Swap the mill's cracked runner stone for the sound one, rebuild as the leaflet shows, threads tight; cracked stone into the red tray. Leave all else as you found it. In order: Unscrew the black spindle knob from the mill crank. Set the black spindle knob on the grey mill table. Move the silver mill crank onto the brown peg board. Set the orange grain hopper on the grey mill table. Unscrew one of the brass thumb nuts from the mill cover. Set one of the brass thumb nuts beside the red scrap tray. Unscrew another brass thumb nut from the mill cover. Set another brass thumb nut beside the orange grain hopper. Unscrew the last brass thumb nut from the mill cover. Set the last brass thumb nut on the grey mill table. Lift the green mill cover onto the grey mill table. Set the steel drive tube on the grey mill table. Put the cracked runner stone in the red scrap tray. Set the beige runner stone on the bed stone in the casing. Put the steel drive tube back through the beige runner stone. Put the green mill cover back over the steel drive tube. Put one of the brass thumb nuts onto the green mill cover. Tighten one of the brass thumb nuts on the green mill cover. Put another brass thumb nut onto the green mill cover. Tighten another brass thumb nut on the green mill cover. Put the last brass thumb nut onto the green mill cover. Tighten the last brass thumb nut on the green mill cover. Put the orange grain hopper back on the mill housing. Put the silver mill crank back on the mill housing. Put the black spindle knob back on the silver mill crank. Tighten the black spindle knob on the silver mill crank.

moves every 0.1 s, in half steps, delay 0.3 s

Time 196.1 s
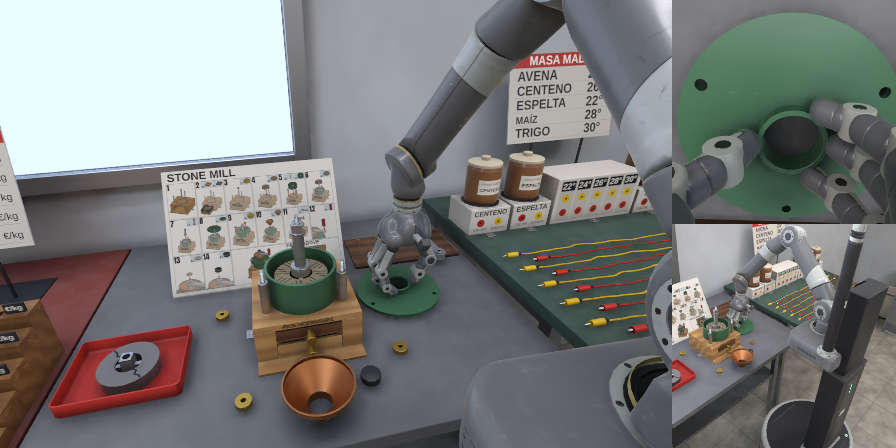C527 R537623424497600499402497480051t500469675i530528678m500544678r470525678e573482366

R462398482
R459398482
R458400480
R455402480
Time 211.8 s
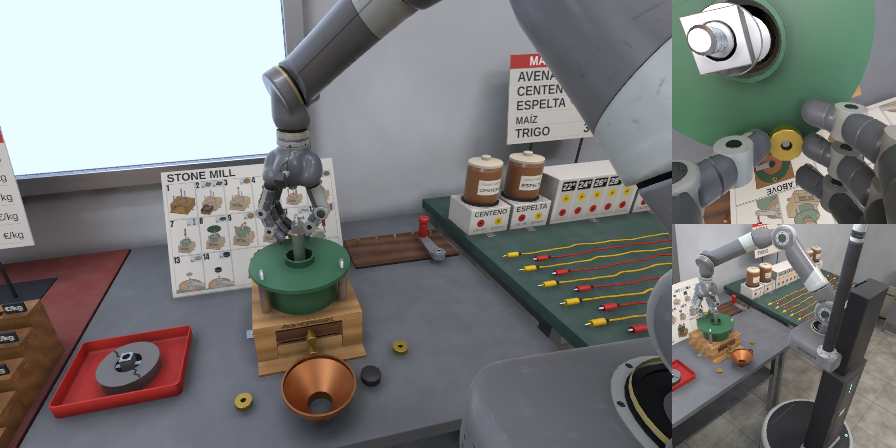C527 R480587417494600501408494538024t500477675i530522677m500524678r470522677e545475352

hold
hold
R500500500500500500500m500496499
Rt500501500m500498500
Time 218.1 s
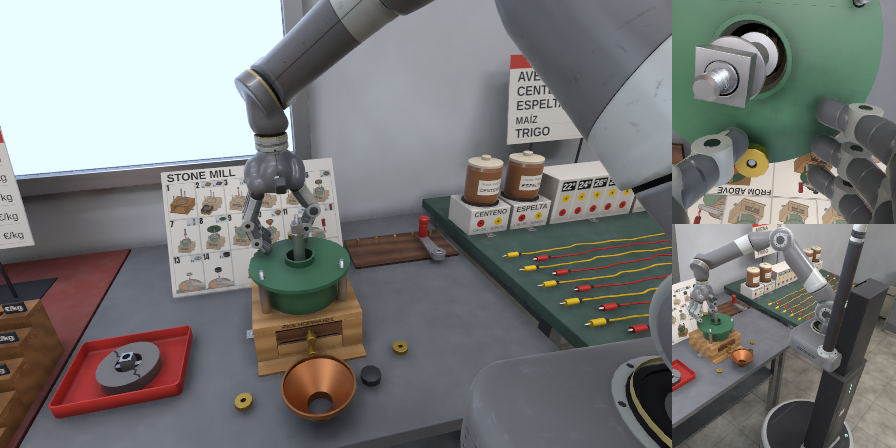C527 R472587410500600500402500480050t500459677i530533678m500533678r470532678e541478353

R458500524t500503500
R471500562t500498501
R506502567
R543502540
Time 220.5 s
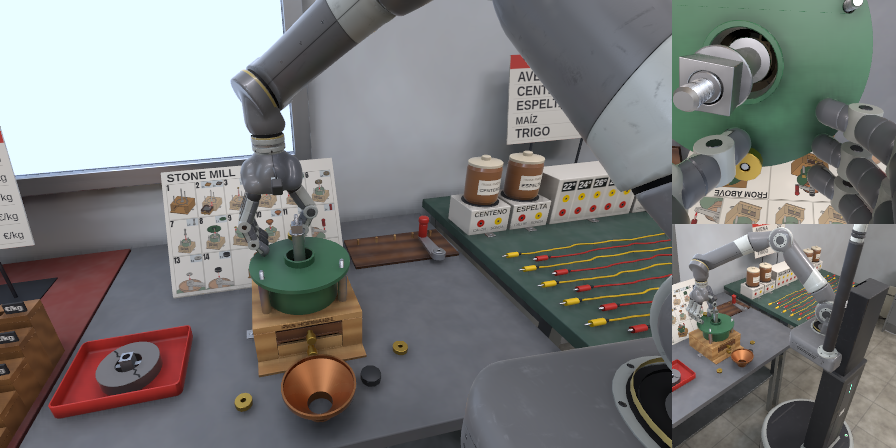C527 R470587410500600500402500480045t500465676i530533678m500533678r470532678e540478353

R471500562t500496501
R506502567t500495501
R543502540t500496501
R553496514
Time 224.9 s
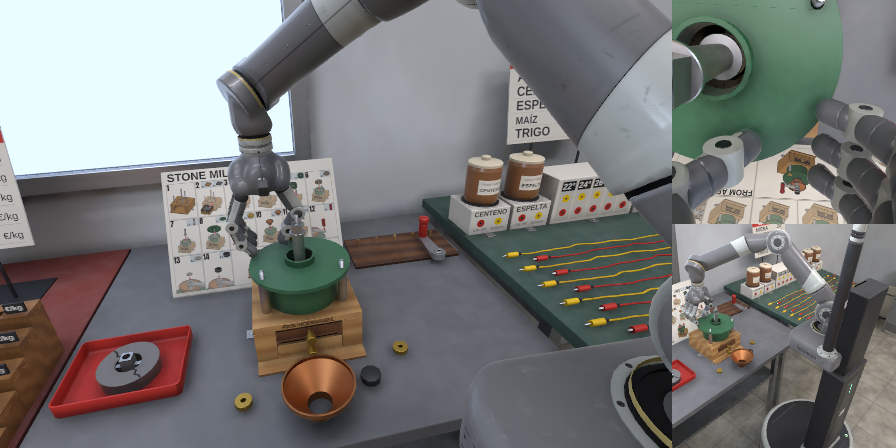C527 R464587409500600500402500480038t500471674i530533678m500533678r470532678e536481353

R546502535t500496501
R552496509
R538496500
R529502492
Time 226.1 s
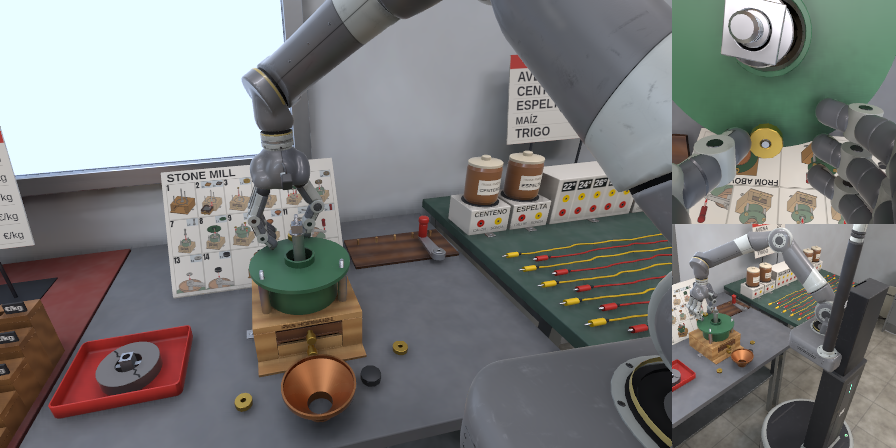C527 R475587414500600501402500480049t500460677i530533678m500533678r470532678e543478354

R463500486t500509499
R455502493t500510499
R450502499t500508499
R458500531t500502500
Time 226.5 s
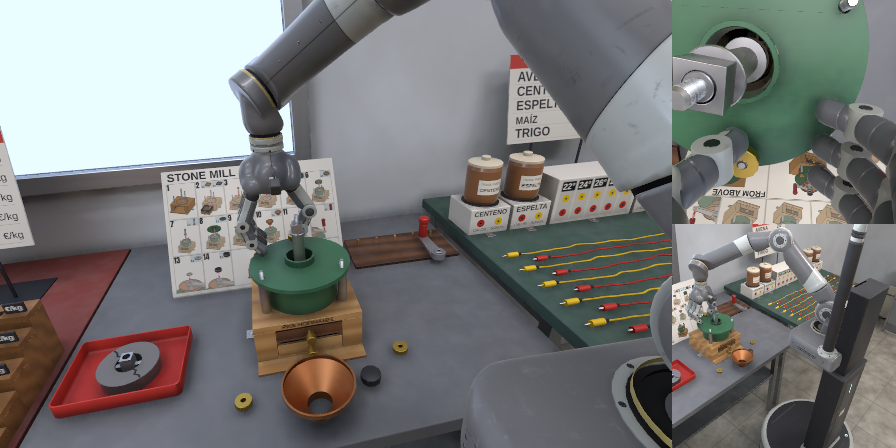C527 R470587409500600500402500480048t500462676i530533678m500533678r470532678e540478353

R476500566t500498500
R513502564
R546502535
R552496509
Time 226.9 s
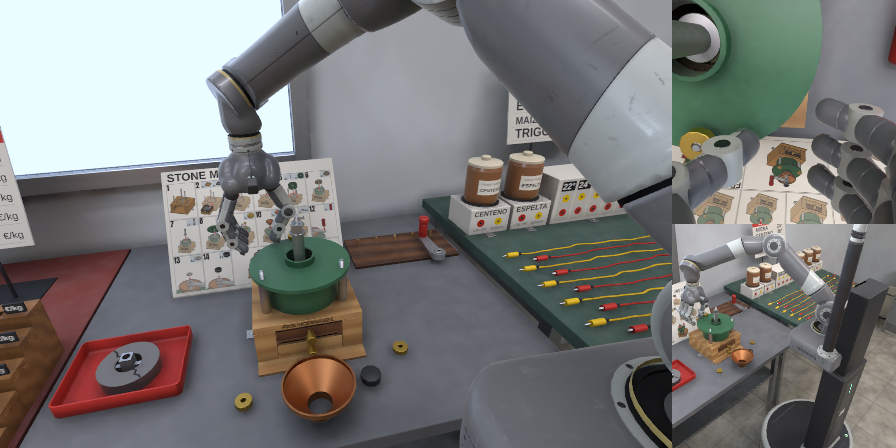C527 R461587416501600500402501480042t500468676i530533678m500533678r470532678e533487357

R538496502
R528502508
R521502514500496500500t500497501
R531500500500468500500
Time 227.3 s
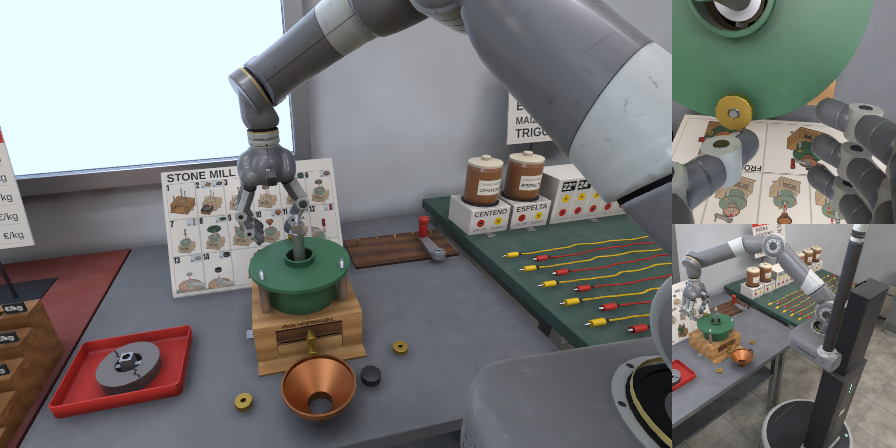C527 R469587421500600501402500479042t500468675i530533678m500533678r470532678e537486358

R539500481500434500500
R533498471500416500500
R520500474499418498500
R507502484499448498500
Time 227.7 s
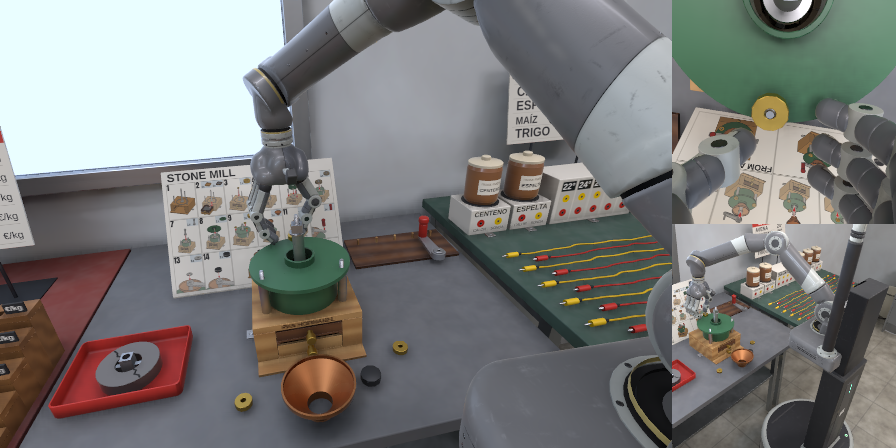C527 R476588422500600500407500463044t500465676i530533678m500533678r470532678e542483359

R501502494500482500500
hold
hold
Rt500504500i500497500m500496500r500496500
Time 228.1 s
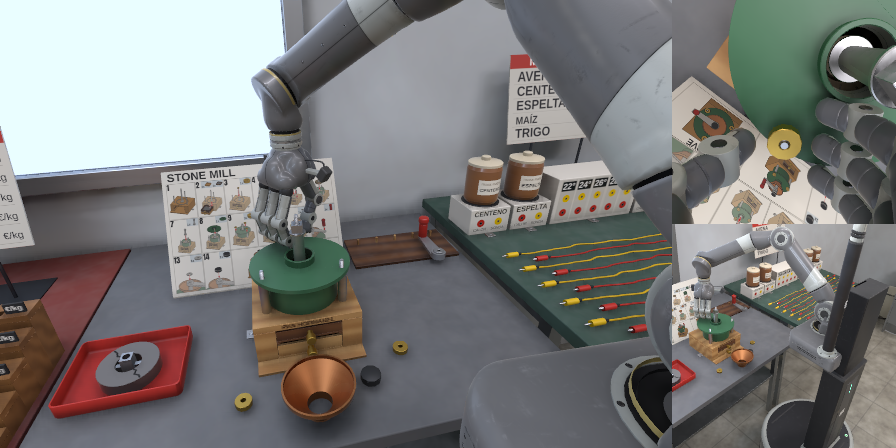C527 R479588417500600500435500424044t500465676i530533678m500533678r470532678e548479358

Rt500512500i500488500m500488500r500488500
Rt500513500m500487500r500488500
Rt500504499i500498499m500498499r500498499
Rt500516494i500492497m500492497r500492497
Rt500524489i500488496m500487495r500488495
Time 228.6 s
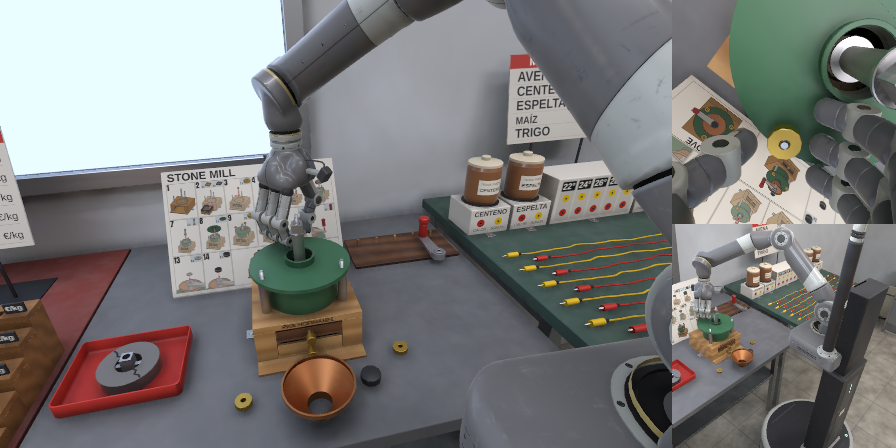C527 R479588417500600500435500424032t500471676i530527678m500526678r470526678e548479358

R502500499500504500500t500531486i500484495m500482494r500483495
R500500497498538501500t500531484i500486495m500479493r500485495
R496500495498580501500t500527487i500491497m500476492r500491497
R495504494499600498500t500518492i500497500m500478493r500497500
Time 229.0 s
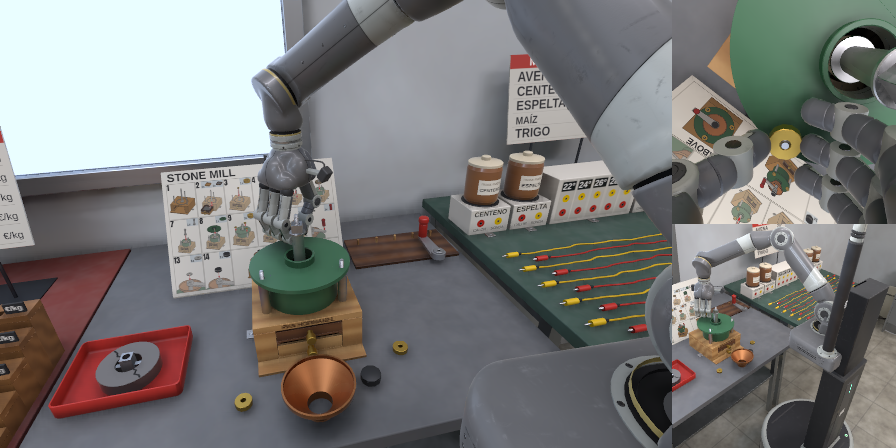C527 R480588418500600501435500424021t500480674i530516675m500524678r470515675e548479358

R495506497499604498500t500510496i500502502m500482494r500502502
R493506498498606501500t500505499i500506503m500485496r500506503
R494506499500606503500t500500501i500508503m500488497r500508503
R496508498501606502500t500496502i500509503m500492498r500509503
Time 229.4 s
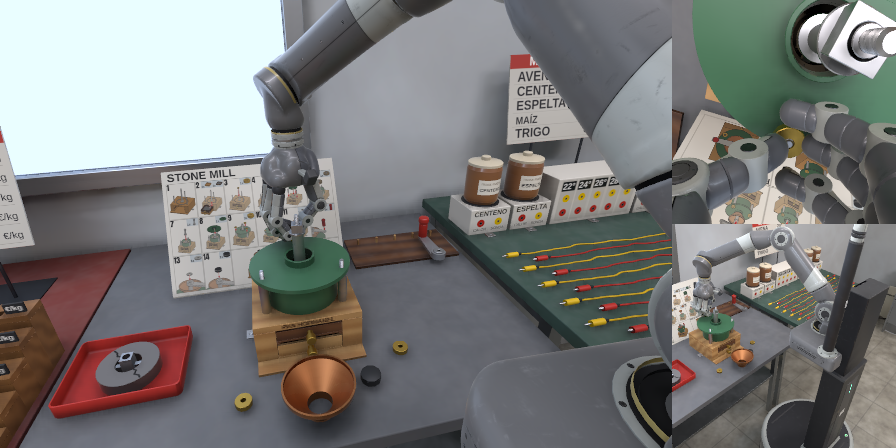C527 R480587418501600500404501474010t500491670i530506672m500524679r470504672e544478355

R499510498500606500500t500495503i500508503m500494499r500508503
R499510498498582501500t500494502i500506502m500496499r500506502
R497510497498540501500t500488503i500509502m500502500r500510502
Rt500481503i500513501m500510500r500514501
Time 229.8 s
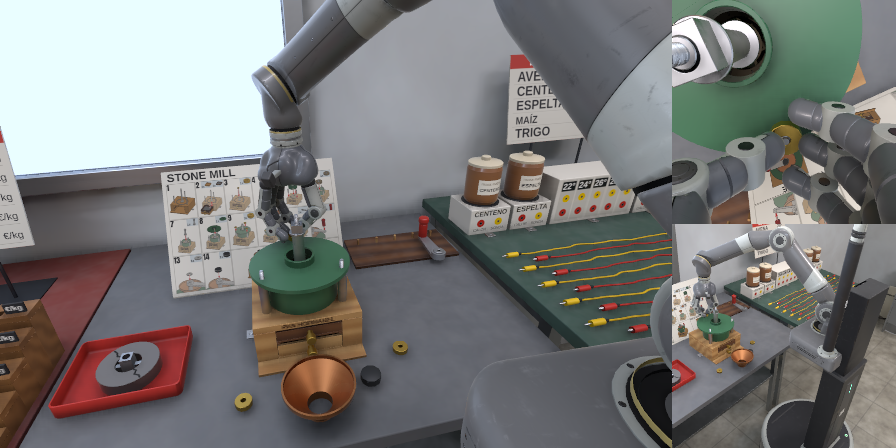C527 R480586418500600501414500551011t500487672i530514676m500522678r470513676e540477351

Rt500480504i500514501m500512500r500515501
Rt500478504
Rt500482503i500505500
Rt500494501
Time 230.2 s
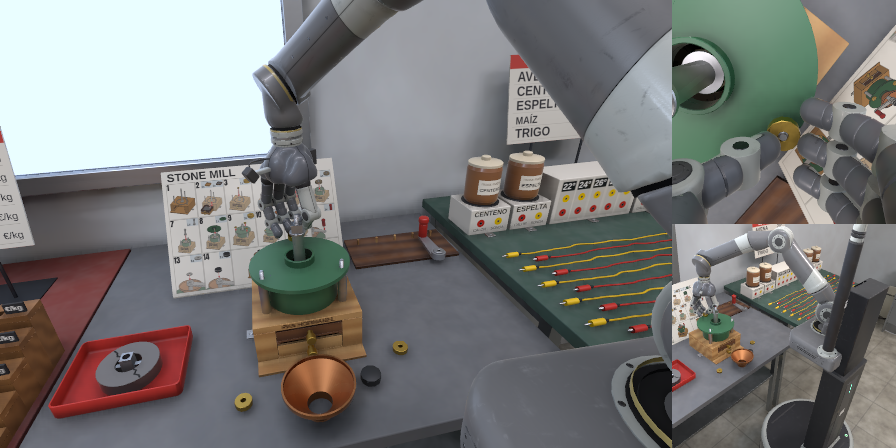C527 R479586418500600500431500572020t500482672i530525678m500525678r470525678e539477350

Rt500499500
R500500500t500503500
hold
hold
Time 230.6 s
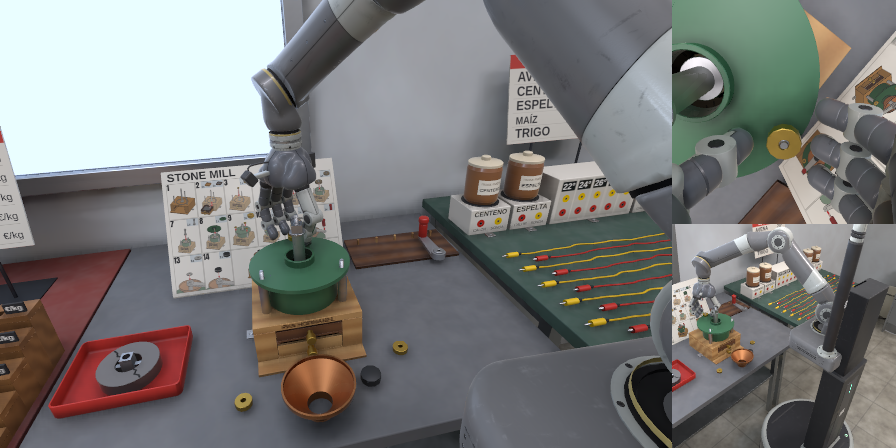C527 R479588417500600500431500572046t500463676i530533678m500532678r470532678e539477350

hold
R500482500
R502462499t500501500
R499436493500496500500t500506498i500497499m500497499r500497499
R497418487500492500500t500502500i500497500m500498500r500498500
R493406475500484500500t500507498i500496499m500496499r500496499
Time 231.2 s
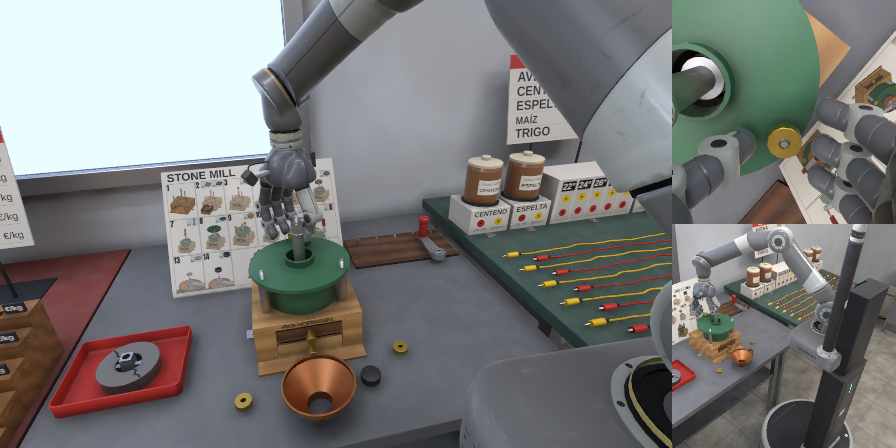C527 R479585418500600500431500572044t500465676i530533678m500532678r470533678e540476349

R490410462500478500500t500500501i500499501m500499501r500499501
R488432453500472500500
R486458445500466500500
R482480434500460500500
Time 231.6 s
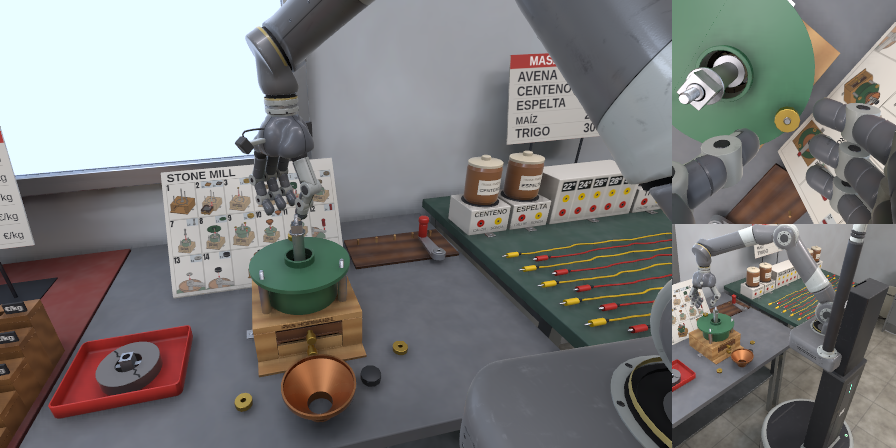C527 R478567413499600501425499566037t500470675i530530678m500529677r470530678e543469342

R480496426500454500500
R483508431499458498500
R486520445499466498500
R484540443498464501500
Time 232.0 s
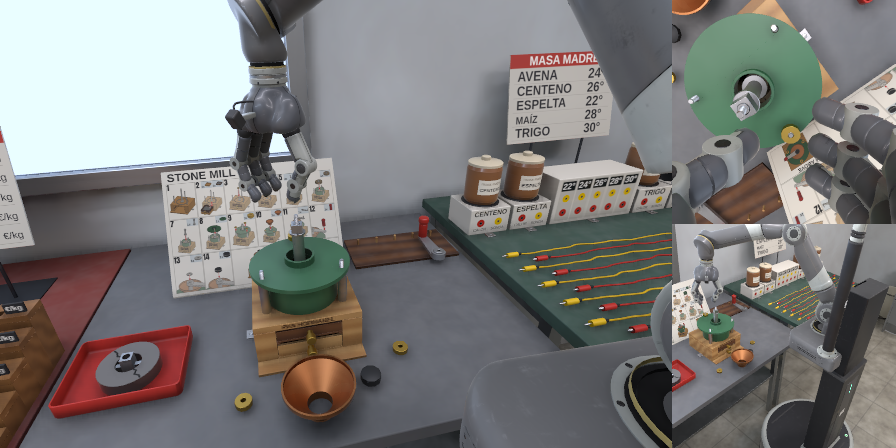C527 R475559400499600501409498542038t500468676i530530679m500530678r470530679e547463334

R482556434498460501500
R482564427500456500500
R480568421500454503500
R481570423500454503500
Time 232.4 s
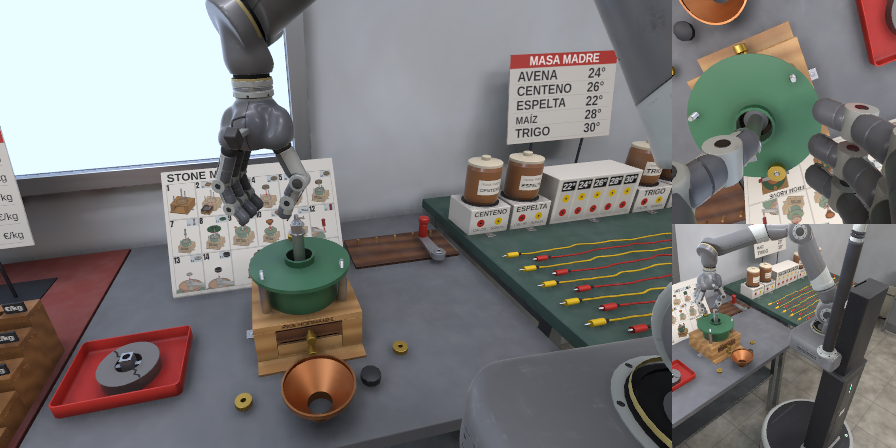C527 R471565386498600500401498514039t500468676i530530679m500530678r470530679e547461332

R483570426500454503500
R482574434498460501500
R486578445500466500500
R488586453500472500500
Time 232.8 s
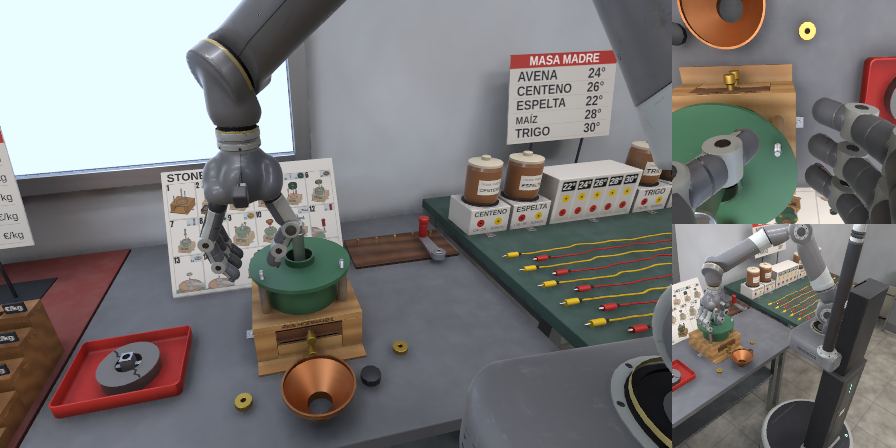C527 R468579371498600500402498483038t500468676i530530679m500530678r470530679e545462331

R489592455500474503500
R490592459500476503500
R491582464498478501500
R494562474498482501500
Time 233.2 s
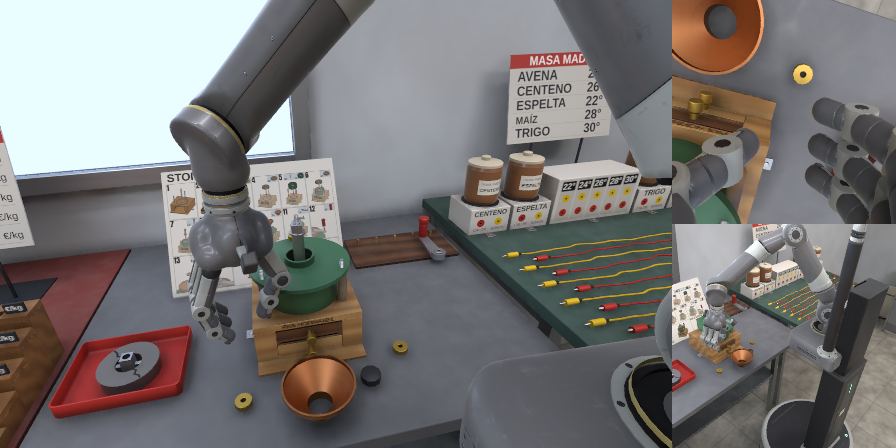C527 R464596359498600499410498457038t500468676i530530679m500530678r470530679e539466334

R498542481501488502500
R500520490
hold
hold
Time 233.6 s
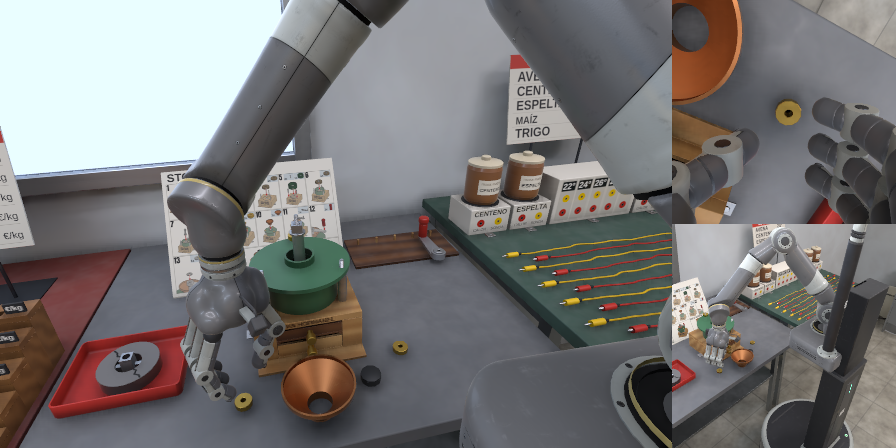C527 R462615350498600498419497441038t500468676i530530679m500530678r470530679e529474339

hold
R498512501
R497526500
R499538498
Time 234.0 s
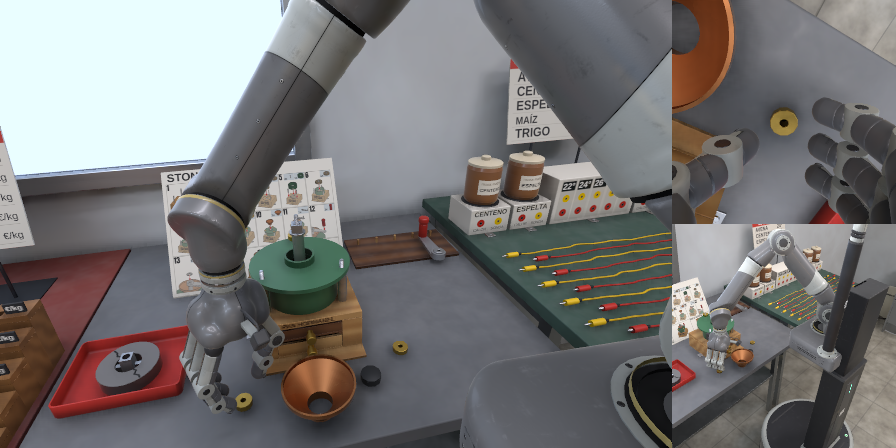C527 R462617350497600498420497440038t500468676i530530679m500530678r470530679e529474339

R500544500
R500538500
R500526500
R500512500
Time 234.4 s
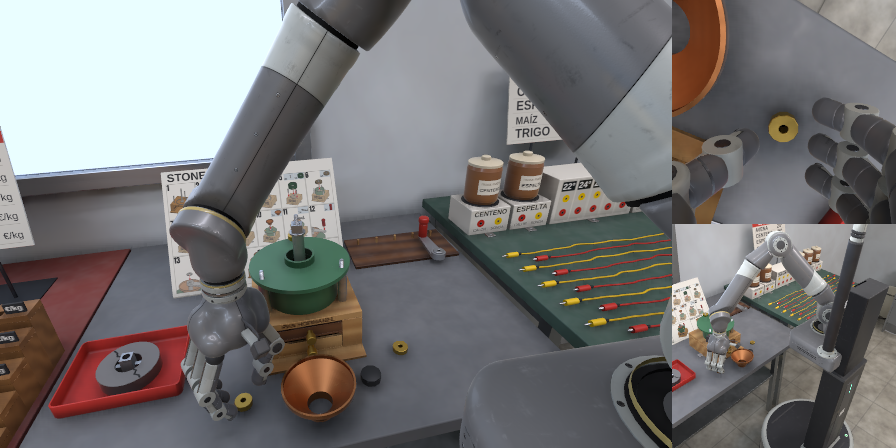C527 R462623349498600498420497440038t500468676i530530679m500530678r470530679e525479341

hold
R500502500
Rt500499500
Rt500504500i500495500m500495500r500494500
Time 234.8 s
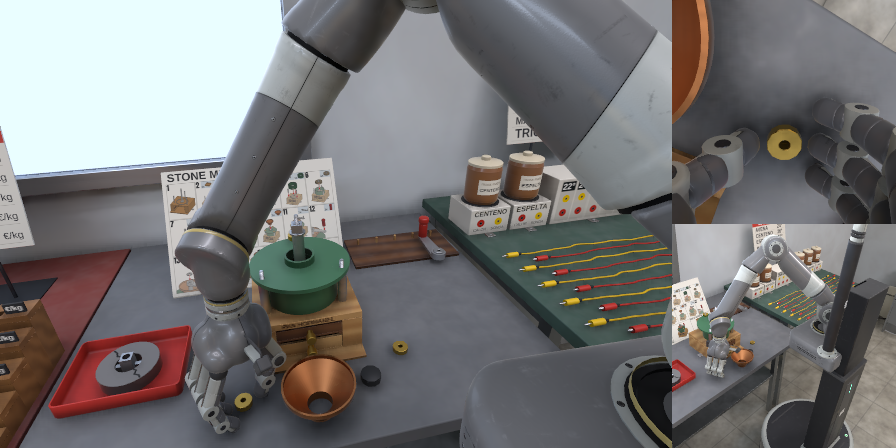C527 R462628349498600498420497440038t500468676i530530679m500530678r470530679e523481342

Rt500508500i500492500m500493500r500492500
Rt500504499i500498499m500498499r500497499
Rt500506499i500497499m500497499r500497499
Rt500506499i500497499m500497499r500497499
Rt500505499
